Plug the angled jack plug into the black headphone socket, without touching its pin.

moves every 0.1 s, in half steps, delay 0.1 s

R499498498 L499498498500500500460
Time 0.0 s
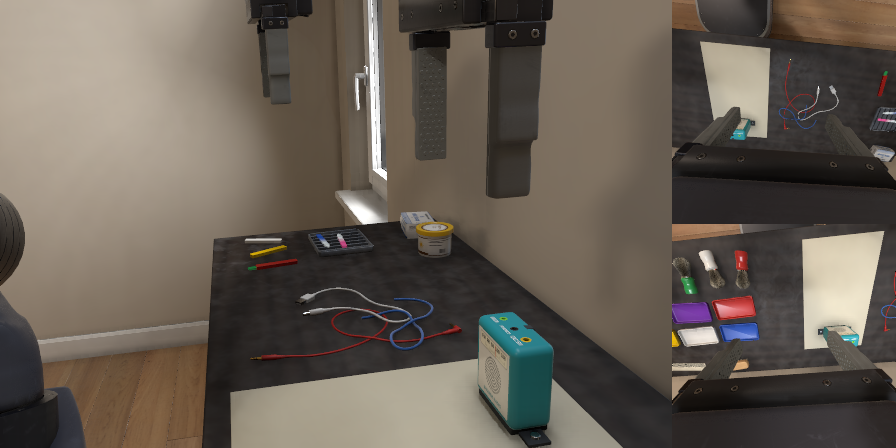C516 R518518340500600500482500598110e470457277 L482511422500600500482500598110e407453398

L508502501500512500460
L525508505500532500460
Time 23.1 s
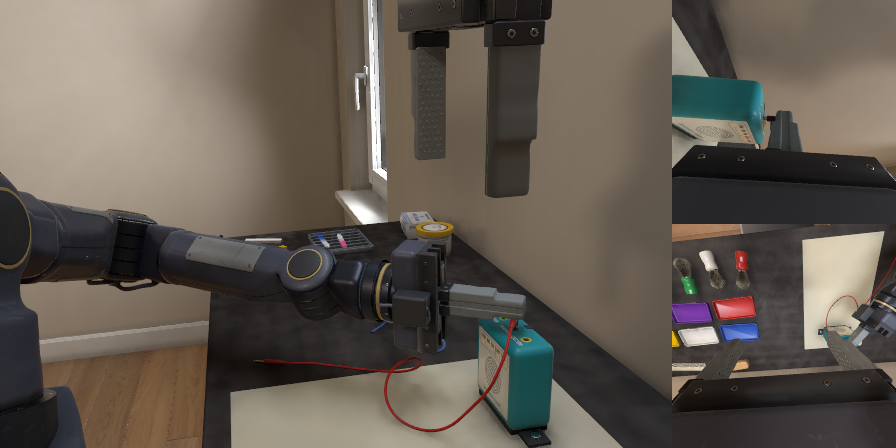C516 R518518340500600500482500598110e470457277 L544563389591499459499400500000e421561449

L499514498
hold
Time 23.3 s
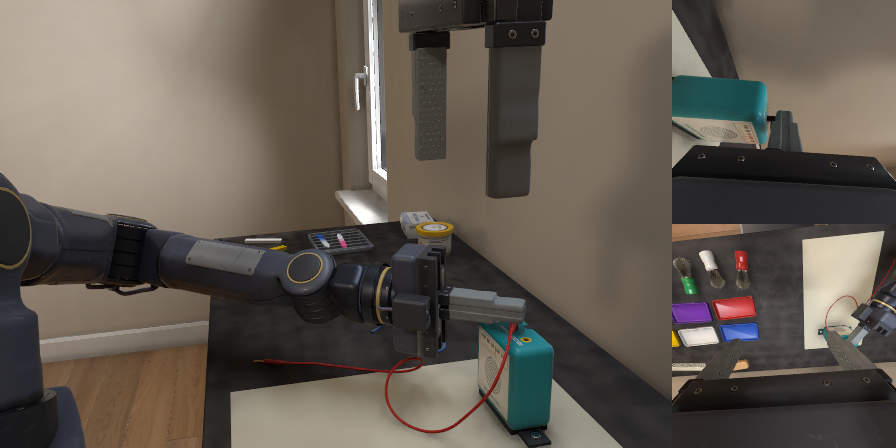C516 R518518340500600500482500598110e470457277 L544564389591499459499400500000e421562449

hold
L494490499
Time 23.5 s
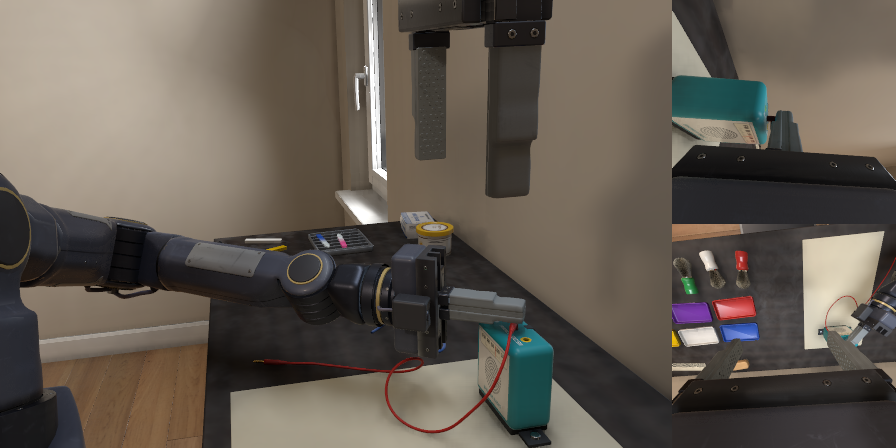C516 R518518340500600500482500598110e470457277 L544564389591498459498400500000e421563448

L488466502501500504540
L477440506501500502540
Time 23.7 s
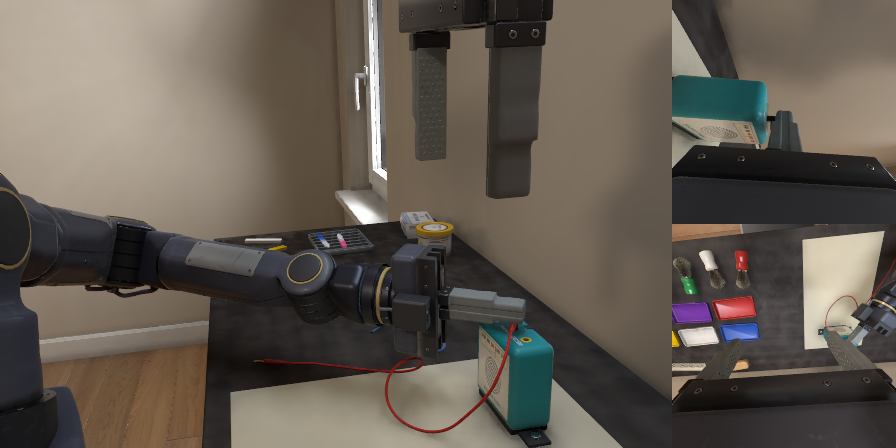C516 R518518340500600500482500598110e471457277 L543564389591499459499400500000e421561449

L465432508500500500540
L456432513500500500540
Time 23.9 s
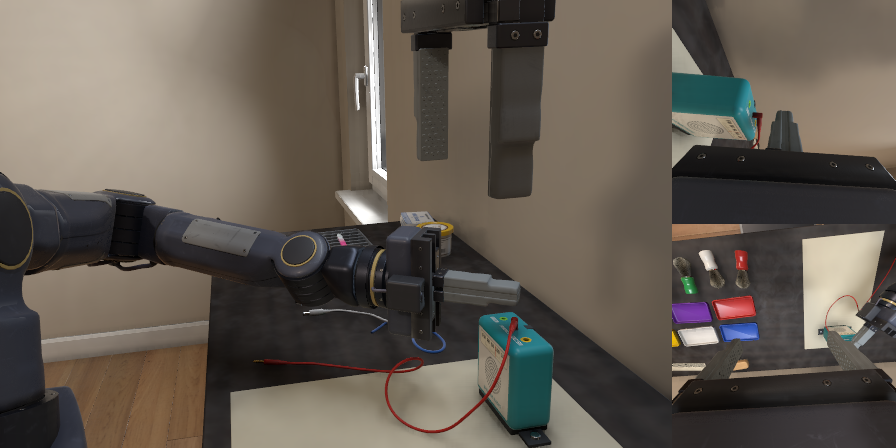C516 R518518340500600500482500598110e470457277 L540556390591500459500400500000e418548453

L452436514502500499540
L456446513502500499540
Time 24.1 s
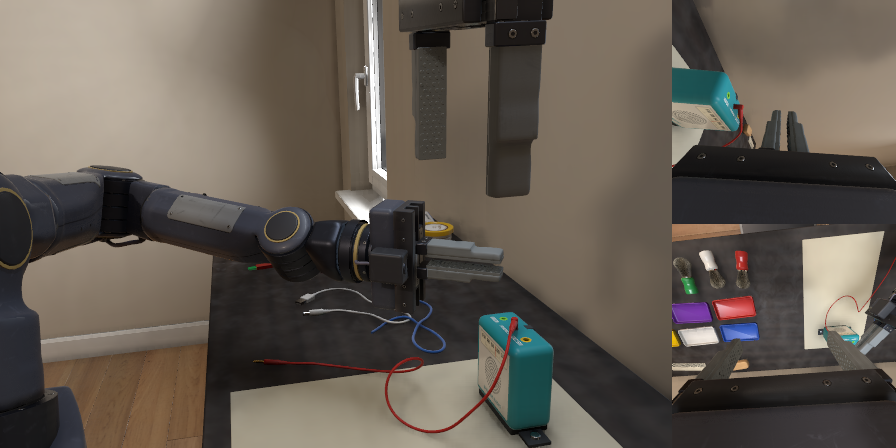C516 R518518340500600500482500598110e470457277 L537550391591500459500400500015e415543454

L462456511500500500540
L477474503500500500540
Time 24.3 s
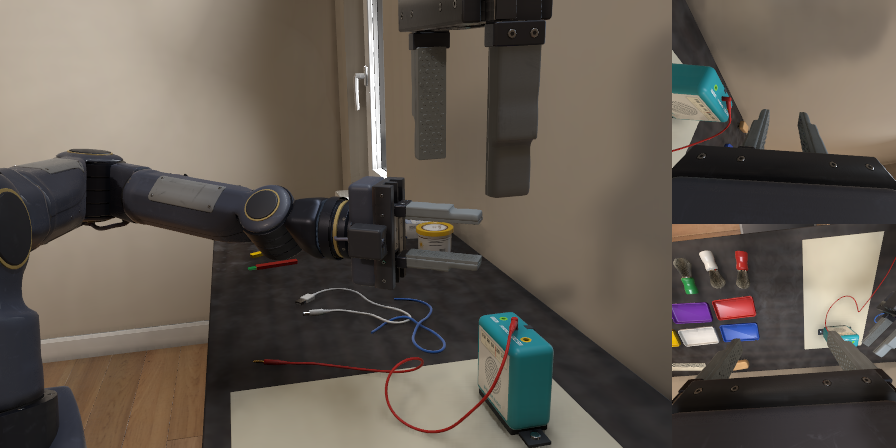C516 R518518340500600500482500598110e470457277 L532545393591500459500400499044e410538454

L492492499500502500540
L499498498500502500538
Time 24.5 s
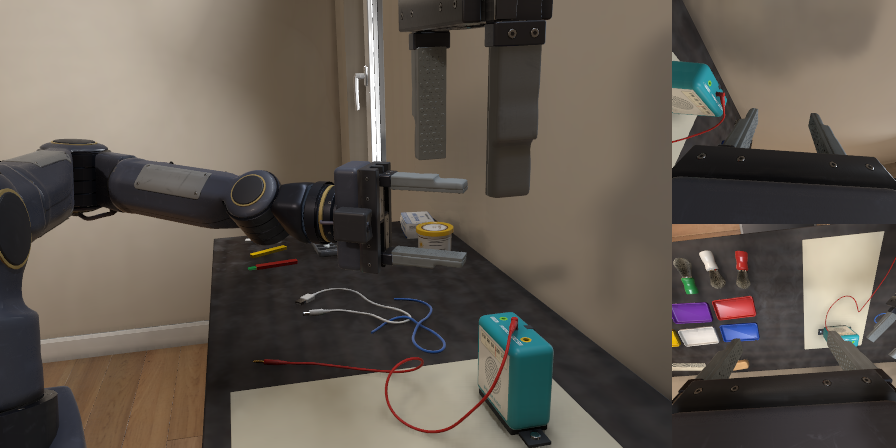C516 R518518340500600500482500598110e470457277 L529541394591501459500400499080e407536454

L499498498
hold
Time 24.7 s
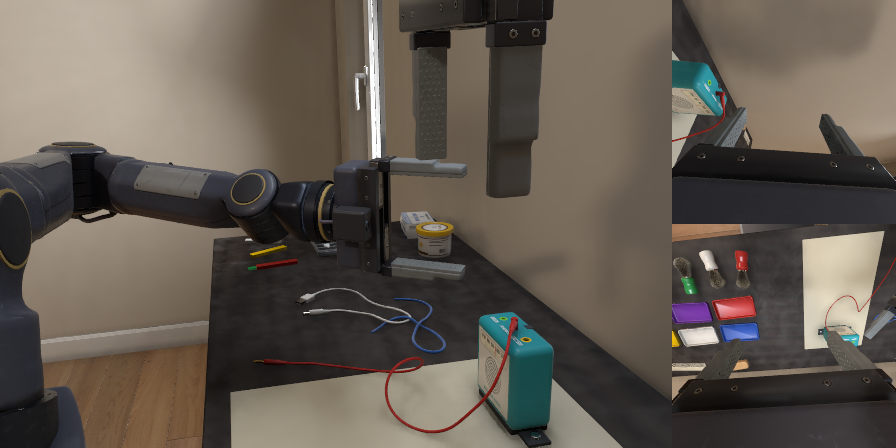C516 R518518340500600500482500598110e470457277 L529542394591501458500400499101e406537454

hold
hold
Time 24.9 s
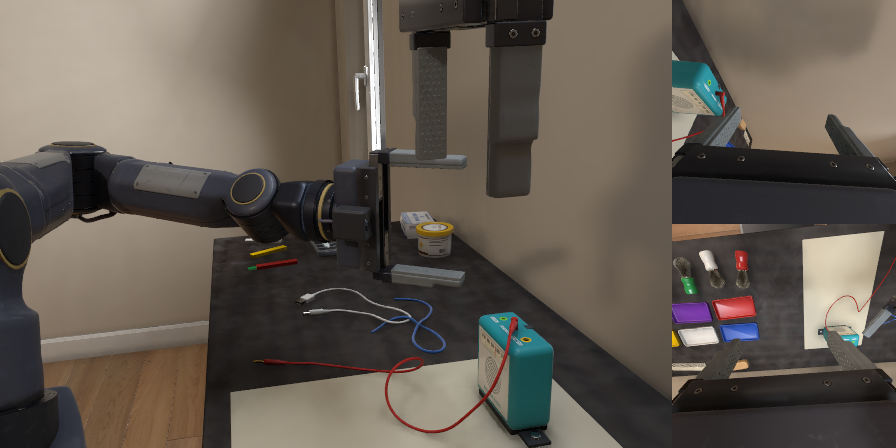C516 R518518340500600500482500598110e470457277 L529541394591501458500400499110e406537454

hold
hold
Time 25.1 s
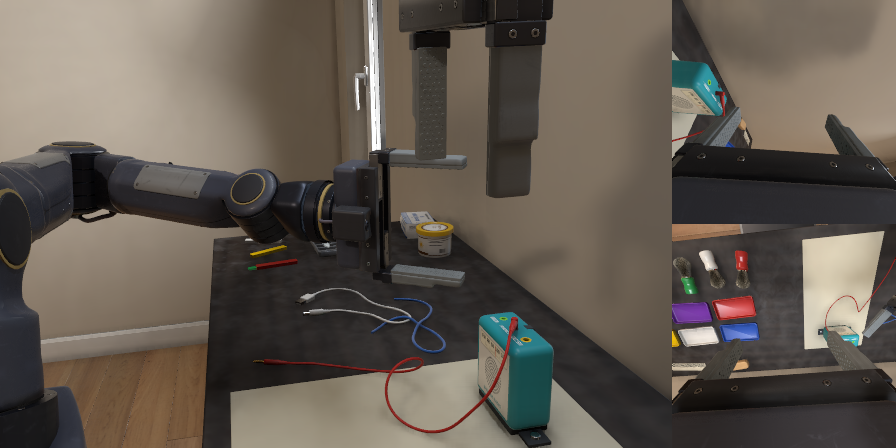C516 R518518340500600500482500598110e470457277 L529541394591501458500400500110e406537454

hold
hold
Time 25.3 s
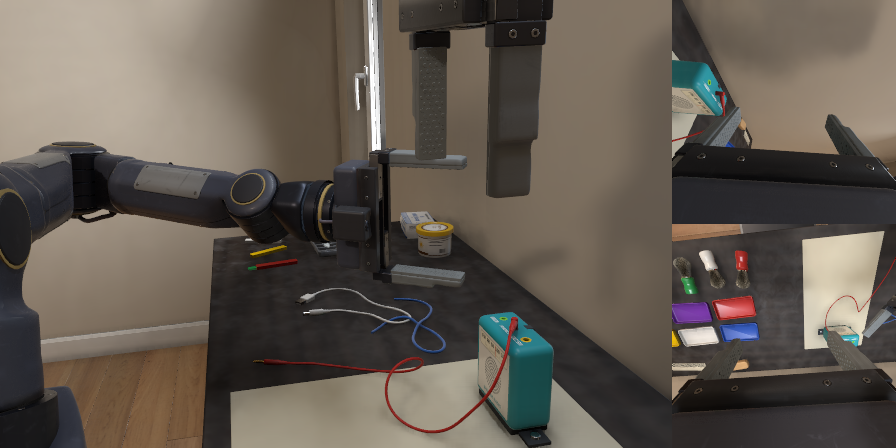C516 R518518340500600500482500598110e470457277 L529541394591501458500400499110e406537454

hold
hold
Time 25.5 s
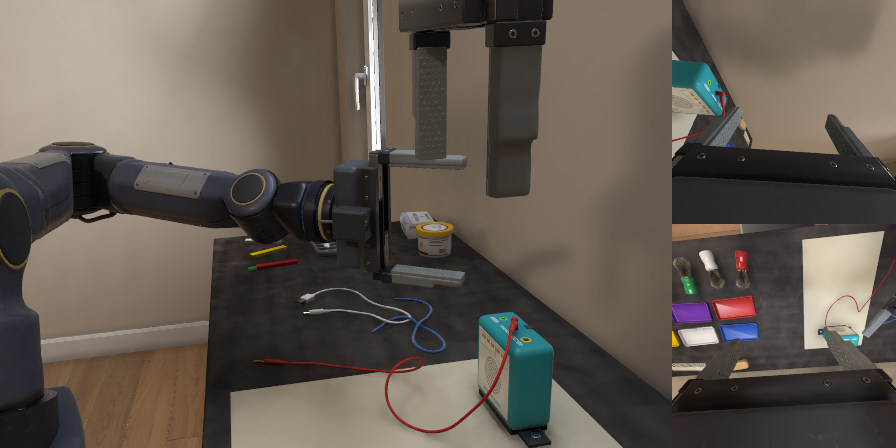C516 R518518340500600500482500598110e470457277 L529541394591501458500400499110e406537454

done
